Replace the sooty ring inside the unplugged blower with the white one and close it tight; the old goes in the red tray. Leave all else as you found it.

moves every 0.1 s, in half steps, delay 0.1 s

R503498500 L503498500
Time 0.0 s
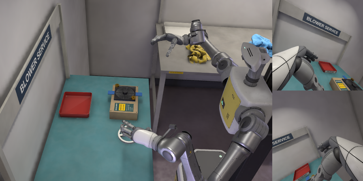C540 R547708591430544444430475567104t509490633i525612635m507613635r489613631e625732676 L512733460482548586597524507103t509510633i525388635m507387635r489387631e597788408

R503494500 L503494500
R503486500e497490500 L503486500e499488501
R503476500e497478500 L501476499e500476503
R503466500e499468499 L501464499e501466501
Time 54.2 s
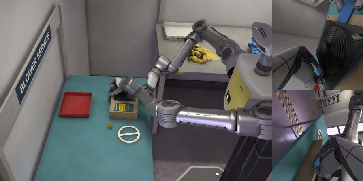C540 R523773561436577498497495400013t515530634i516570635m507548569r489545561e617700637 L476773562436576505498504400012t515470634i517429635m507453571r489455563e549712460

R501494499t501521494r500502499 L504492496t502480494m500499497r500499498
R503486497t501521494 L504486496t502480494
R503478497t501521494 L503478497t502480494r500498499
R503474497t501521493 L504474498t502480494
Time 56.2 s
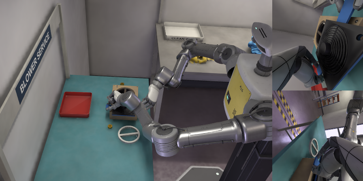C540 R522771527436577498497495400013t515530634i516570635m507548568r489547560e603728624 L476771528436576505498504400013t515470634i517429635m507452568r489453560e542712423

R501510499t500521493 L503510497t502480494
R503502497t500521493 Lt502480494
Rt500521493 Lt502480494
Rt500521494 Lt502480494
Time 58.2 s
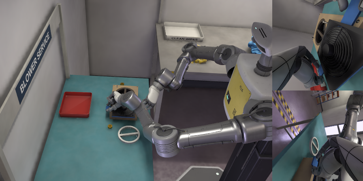C540 R522769527436577503490495401017t515527634i517573635m507548568r489547560e604731623 L475770528435576502502505400017t515472634i517427635m507452568r489453560e542712424

R495450520501528501500m500499506r500498505 L517452483500504500500m500501506r500502505e491466478
R489464534500542500500r500497507 L528460471500500500500e496478463
R483484547501552499500i500501500m500500507r500497507 L539472460500496500500m500500507r500501506
R477494553503558500500m500500506r500499506 L550486448500494500500m500500503r500501506
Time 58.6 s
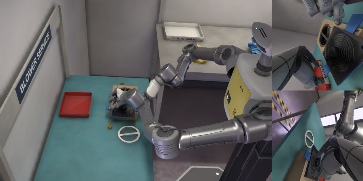C540 R519762536440577522461496408019t514526634i517575635m507547575r489544567e604735621 L481762523435576502502505400020t514475634i517424635m507453574r489455566e542708415

R476498554503560503500m500500502 L557496441499492501500m500500502
R474498550503562503500m500500502 L560500438499490501500m500500502r500501504
R471498547503562500500m500500502r500500501 L561500439500490500500
R465498542503562500500 L561504439500490500500m500500502
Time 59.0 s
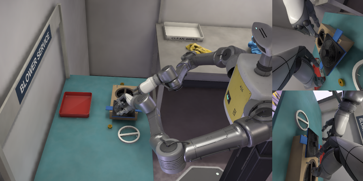C540 R514761549456577546425496434020t514526634i517576635m507547578r489544571e601745612 L494761510434576498509505400020t514475634i517424635m507453577r489456571e546712401

R461498535504562501500 L560510441499490501500m500500502
R457498522504560501500 L554526444499488501500m500500502
R454500511504556501500e431516425 L547540451499488501500m500500502
R455504504503550500500e435508429 L536550465499490501500
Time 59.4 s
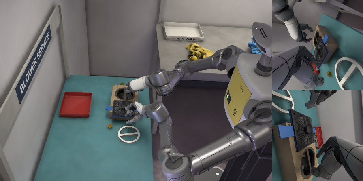C540 R505762555480576562404497473020t514526634i517576635m507547580r489544571e589751597 L505766498434575492517505401020t514475634i517424635m507453579r489456571e552720390

R462508505501544501500 L524550478499492501500
R472512509501534501500 L517542486499494499500
R482512510503524500500 L513528493e508516500
R492506509501512501500 L508514497500498500500e501504501
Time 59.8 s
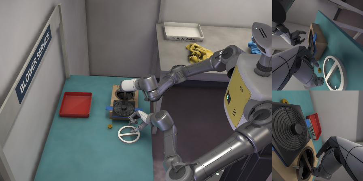C540 R499764557497576565400497500020t514526634i517576635m507547580r489544571e581752587 L509776494435575489521504402020t514475634i517424635m507453580r489456571e556727389

R500500503501504501500 Le500502503
R503498500
hold
hold
hold
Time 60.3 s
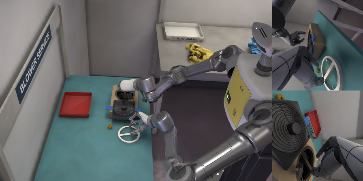C540 R499765558498575566400496502020t514526634i517576635m507547580r489544571e580752586 L509776494435575489522504402020t514475634i517424635m507453580r489456571e556728389

L500498500
hold
L501498501
hold
hold
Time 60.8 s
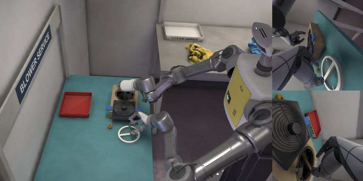C540 R499765558498575566400496502020t514526634i517576635m507547580r489544571e581752586 L509776494435575489521504402020t514475634i517424635m507453580r489456571e556728389

hold
R501510501t500503500i499497500 L500510497499502501500t501497500i500503500
R500522506t501504500i500495500 L497522497t501495500i500505500
R502528507500502500500t501504500i500495500 L496528496500502500500
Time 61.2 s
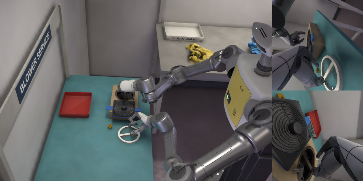C540 R498767558498575566400496502016t515528634i516574635m507547580r489544571e582753586 L508779494434574489521504402016t515472634i517426635m507453580r489456571e557729389

R502528507t501504500i500495500 L496528496t501496500i500505500
R502522504i500495500 L498524496500502500500t501496500i500505500
R503518503t500503500i500495500 L499518499i500505500
R503514503t500503500i500495500 L499514499t500497500i500505500
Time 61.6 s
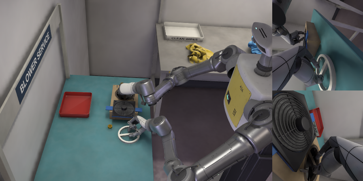C540 R498773560499575566400496502009t515532634i517568636m507547580r489544571e584755587 L507784493434575490519503402008t516468634i517432636m507453580r489456571e559732389

R501510501t500503500i500495500 L500510497t500496500i500505500
Rt501503500i501495500 L501504499i501505500
R501500499t501504500i501494500 Lt501496500i501506500
Ri501494500 Lt501496500i501506500
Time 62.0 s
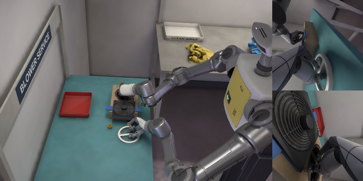C540 R498774560499575566400496502003t516535634i517562636m507547580r489544571e584755587 L507786493434575490519503402002t516464634i517438636m507453580r489456571e559733389

R503500500t500499500i500498499 L503500500t500499500i500502499
Rt500504498i501494497 Lt501494498i501507497m500500499r500500499
Rt501511497i502489496m500500497r500500497 Lt501488496i502511495m500500496r500500497
Rt501514496i502485495 Lt501485495i502514495
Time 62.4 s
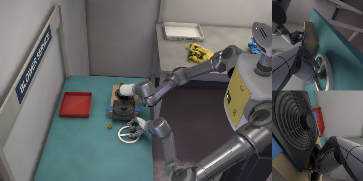C540 R498775560499575566400496502001t516536634i518560635m507547579r489544570e585755587 L507786493434575490519503402001t516463634i518440635m507453579r489456570e559733389

Rt501513496i502486495m500500496r500500497 L501498499t501486495m500500497r500500497
R501496499t501513496m500500497r500500497 Lt501486495m500500497r500500497
R503486500t501513496m500500497r500500497 Lt501487496m500500497r500500497
R503474500t501513496m500500497r500500497 Lt501487496m500500497r500500497
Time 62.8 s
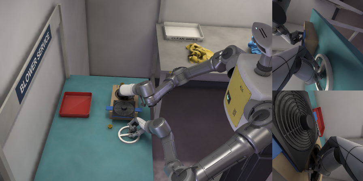C540 R498774560499575566400496502000t516537634i517560635m507547574r489544566e584755587 L507786493434575490519503402000t516463634i517440635m507453574r489456566e559733389

R503464500t501513496m500500497r500501497 Lt501487496m500500497r500499497
R501460499t501513496m500500497r500501497e482484502 Lt501486496m500500497r500499497
R496456496500498500500t501513496m500500497r500501497e477478503 Lt501486496m500500497r500499497
R486454495500492500500t501513496m500500497 Lt501486496m500500497r500499497
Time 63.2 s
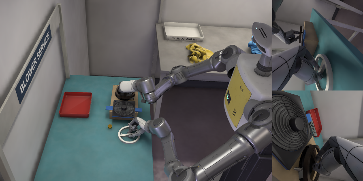C540 R498766560498575566400496502001t516537634i517560635m507547571r489545562e581752588 L507786493434575490519503402000t516463634i517440635m507452571r489455562e559733389

R463468489500480500500t501513496m500501497r500501498 Lt501486496m500499497
R442484486500470500500t501513496 Lt501486496r500499499
R426494482500462500500t501513496r499502499 Lt501487496
R415498479499456501500t501513496 Lt501487496
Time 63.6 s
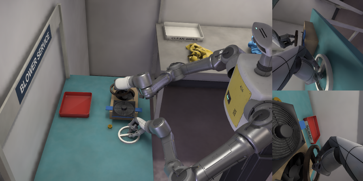C540 R485761557485575564402497481001t516537634i517560635m507548568r489546560e577746589 L507786493434575490519503402001t516463634i517440635m507451568r489454560e559733389

R410498481499452501500t501513496 Lt501487496
R409496479499450501500t501513496 Lt501486496
R410498481499450501500t501513496 Lt501486496
R410498481499452501500t501513496e468456502 Lt501486496
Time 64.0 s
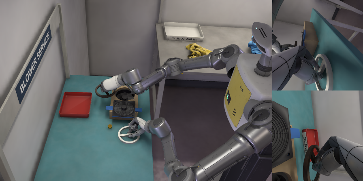C540 R464762552464575555415498448001t516537634i517560635m507549568r488547560e571739591 L507786493434575490519503402001t516463634i517440635m507451568r489454560e559733389

R408498481499452501500t501513496e462450497 Lt501486495
R408500481497452503500t501513496e456448485 Lt501487495
R409510482497456503500t501513496 Lt501487495
R415520482499462501500t501513496 Lt501487496
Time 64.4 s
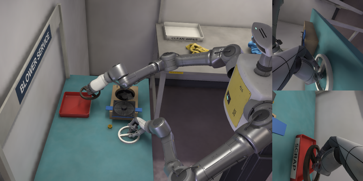C540 R443763548448576540437497423001t516537634i517560635m507549568r488547560e562728588 L507786493434575490519503402001t516463634i517440635m507451568r489454560e559733389

R429534484499472501500t501513496 Lt500486496
R443544487499482501500t501513496 Lt500486496
R463540492t501513496 Lt500486496
R480530495t501513496 Lt500486496
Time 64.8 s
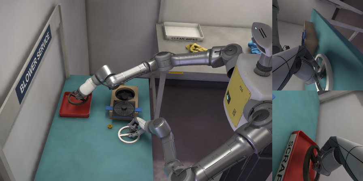C540 R429772545443576532449497414001t516537634i517560635m507549568r488547560e553722576 L507786493434575490519503402001t516463634i517440635m507451568r489454560e559733389

R494516497499500501500t501513496 Lt500486496
Rt501513496 Lt500486495
Rt501513496 Lt500486495
R506498500t501513496 Lt500486495
Rt501514496 Lt500487496
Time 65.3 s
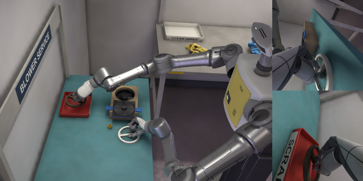C540 R428774545442576531449496414001t516537634i517560635m507549568r488547560e552722573 L507786493434575490519503402001t516462634i517440636m507451568r489454560e559733389

Rt501514496 Lt500487496
Rt501514496 Lt500486496
R507498498t500513496 Lt500486496
Rt500513496 Lt500486495
Rt500514496 Lt500486495
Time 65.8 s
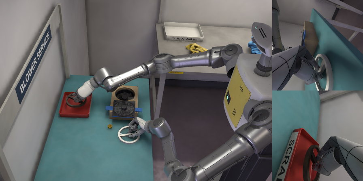C540 R428774544442576531449496414001t516537634i517560635m507549568r488547560e553723574 L507786493434575490519503402001t516462634i517440636m507451568r489454560e559733389

Rt500514496 Lt500486495
Rt500514496 Lt500486496
R504504498t500514496 Lt500486496
R504520501t500514495 Lt500486496
R504536501t500514495 Lt500486495
R504542498t500514495 Lt500486495
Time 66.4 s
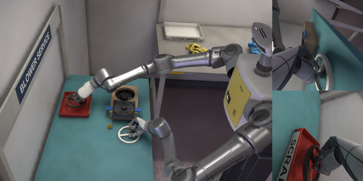C540 R428778545442576531449496414001t516537634i517560635m507549568r488547560e553724571 L507786493434575490519503402001t516462634i517440636m507451568r489454560e559733389

R506536497t500513496 Lt500486495
R507524498t500513496 Lt500486496
R506510500t500513496 Lt500487496
R506500500t500514496 Lt500486496
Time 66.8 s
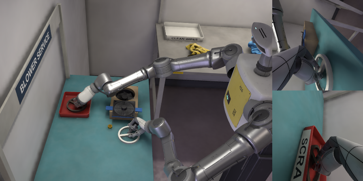C540 R428785545442576531449496414001t516537634i517560635m507549568r488547560e552726568 L507786493434575490519503402001t516463634i517440636m507451568r489454560e559733389

Rt500514496 Lt500486495
Rt500513496 Lt500486495
Rt500513496 Lt500486495
R506498500500498500500t500507498i501493498 Lt500486496
R506498500500494500500t500501500i500500501 Lt500486496
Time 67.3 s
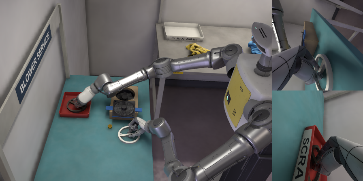C540 R428785545442575531449496414001t516537634i517560635m507549568r488547560e552726568 L507786493434575490519503402001t516462634i517440636m507451568r489454560e559733389

R506496500500494500500t500499500i500501500 Lt500486496
R506496500500494500500 Lt500486495
R506486500500494500500t500499500i500500499 Lt500486495
R506468500t500499500i500501499 Lt500486495
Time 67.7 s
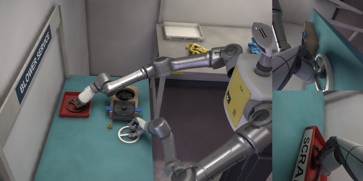C540 R428785545441575528453496412004t516535634i517562636m507548568r488547560e552724569 L507786493434575490519503402001t516462634i517440636m507451568r489454560e559733389

R506444497t499495499i499505499m500500501 Lt500486496
R507420498500502500500t499491500i499511500m500500502r500498505 Lt500486496
R518412501t498490500i499513500m500499507r501497507 Lt500486496
R536418509500498500500t498490500i499512500m500499505r501497507 Lt500486495
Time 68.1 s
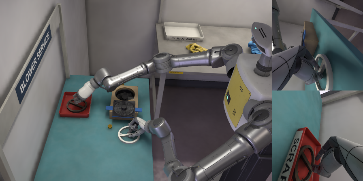C540 R428772545441575529453496412014t515529634i517569635m507548569r489546563e553720578 L507786493434575490519503402001t516462634i517440636m507451568r489454560e559733389

R560436519500494500500t499490500i500511500m499499507r500499506 Lt500486495
R584460528499490499500t499491500i500509500m499500506 Lt500486495
R600480535499486499500t499495500r500500503 L503488500501502501500t499486496
R605490535499486499500i500503500m500500503e570490595 L503470500501504501500t499486496
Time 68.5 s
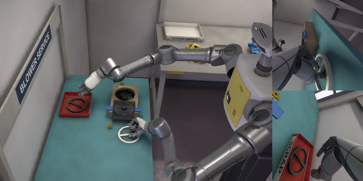C540 R443760550439575525458496409031t513517634i516583635m506547578r489544570e565718599 L507786493434575490519504402001t516462634i517440636m507451568r489454560e559733389

R607492533499486499500e570484586 L501448499500506500500t499486496
R608492535499484499500e575476583 L500424497500510500500t499486495
R608492535499484499500t500501500 L500414508500514500500t499486495
R605492535500484497500 L499416524500518500500t499486495e465420505
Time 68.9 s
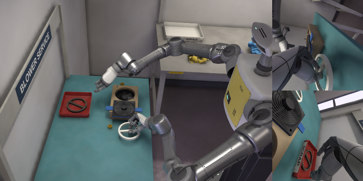C540 R465758557436575518468496405033t513516634i516585635m507547580r489544571e582714618 L507773494433574494513504401001t516462634i517440636m507451568r489454560e554721386

R605492535500484497500 L497434547500522500500t499486495
R607494536498486496500 L493462574499526499500t499486495
R607494536497486497500 L491482591499528499500t499486495
R605492535499484499500 L491492596500530500500t499486496
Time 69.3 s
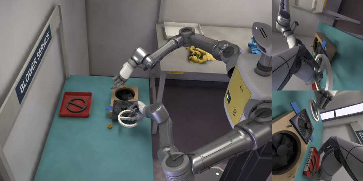C540 R488756565436576511478496402032t513517634i516585635m507547580r489544571e600702631 L505762507434575506495503400001t516462634i517440636m507451568r489454560e546709396

R605492535500484497500 L492496598501530501500t499486496
R607494533500486497500 L489498598503530500500t499486496
R602500532499486499500 L489498598501530499500t499486495
R597504529499486499500 L491498599500528500500t499486495
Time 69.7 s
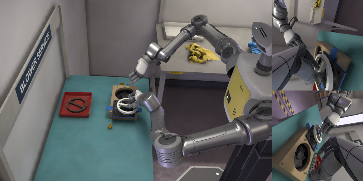C540 R511755572435576504489496401032t513517634i516585635m507547580r489544571e617684638 L503762530437575521473503404001t516463634i517440636m507451568r489454560e540702415

R580508527500490497500 L489498598501528501500t499486495
R558510517500492497500 L491498596503528500500t499486495
R537506508 L490504585501526499500t499486496
L491514567500520500500t499486496
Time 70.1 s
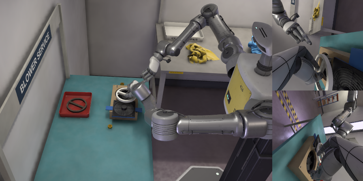C540 R526756577435576499497496400032t513517634i516585635m507547580r489544571e625672638 L501762552443575534453504412001t516462634i517440636m507451568r489454560e539690438

L494522541501512501500t499486496
L500530517501506501500t499486495
L503526500t499486495
Lt499486495
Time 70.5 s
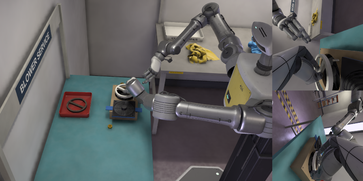C540 R527756578436577499497496400032t513517634i516585635m507547580r489544571e625672638 L499768561446575538446504416001t516462634i517440636m507451568r489454560e541691448

L503500497t499486495
Lt499486495
Lt499486496
Lt499486496
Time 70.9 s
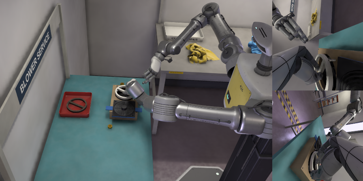C540 R527756578436577499497496400032t513517634i516585635m507547580r489544571e625672638 L499768561445574539446504416001t516462634i517440636m507451568r489454560e541691448

Lt499486496
R501498493 L504498493t499486495
Lt499486495
Lt499486495
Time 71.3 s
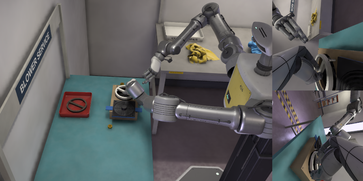C540 R527756577436577499497496400032t513517634i516585635m507547580r489544571e625673638 L499768560445574538446504416001t516462634i517440636m507451568r489454560e541692447

R501498496 Lt499486495
Lt499486495
L504498498t499486495
L503506500t499486496
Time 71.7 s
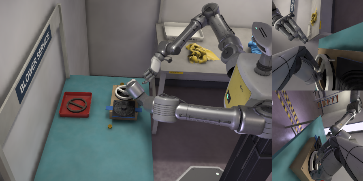C540 R527756577436577499497496400032t513517634i516585635m507547580r489544571e625673638 L499769560445574538446504416001t516462634i517440636m507451568r489454560e541692447

L503514503t499486496
L503516500t498486496
L503516497t498486495
L503514497t498486495
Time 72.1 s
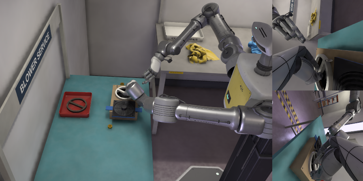C540 R527756577436577499497496400032t513517634i516585635m507547580r489544571e625673638 L499772561445574538446504416001t516463634i517440636m507451568r489454560e541695448

L503510497t498486495
L504504498t498486495
Lt498486495
Lt498486495
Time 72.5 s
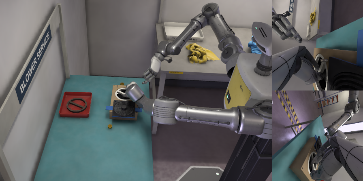C540 R527756577436577499497496400032t513517634i516585635m507547580r489544571e625673638 L499774561445574539446504416001t516462634i517440636m507451568r489454560e542697449

Lt498486495
Lt499490497i502511497
L503498497500498500500t500496499i501504499
L503496497500494500500t500501500i500500499
L504496498500492500500i500499500
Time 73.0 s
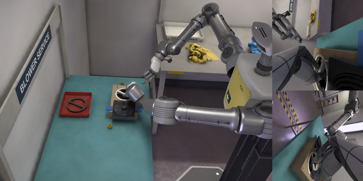C540 R527756577436577499497496400032t513517634i516585635m507547580r489544571e625673638 L499774561445575538447504415002t516463634i518439636m507451568r489454560e542698448

L504492498500492500500
L504482498500492500500t500501500i500499500
R503498494 L503468497500490500500t499503499i499497499
R502498483 L501450493500486500500t499507500i499491499m500501503r500501503
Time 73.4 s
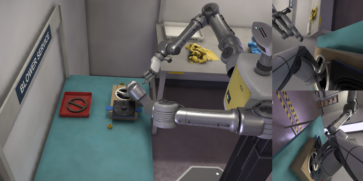C540 R526756577436577499497496400032t513517634i516585635m507547580r489544571e625673638 L500772561443575534453504412004t516465634i517438636m507451568r489454560e541699446

R502500469 L498440487500482500500t499509500i499489500m500500505r500502506
R505502452 L490448473501478499500t498510500i499488500m500503505r500503507
R506502439 L481464459501478499500t498511500i499489500m500501507r500501506
R507502426 L475478445500478500500t498511500i500489500m499499505r500500505e495498459
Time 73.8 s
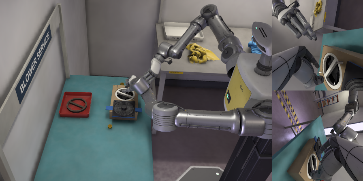C540 R527757570436577499497496400032t513517634i516585635m507547580r489544571e623681639 L497761557439575526466504406020t514475634i516425635m507454573r489457567e540698438

R507502415 L467488430499476499500t499507500m499499506r500500503e496506452
R507502407 L462496419500474497500e500518442
R507502404 L460498415501474499500t500500501r500500501e502516443
R508502405 L459502422500478500500t500499500e502512455
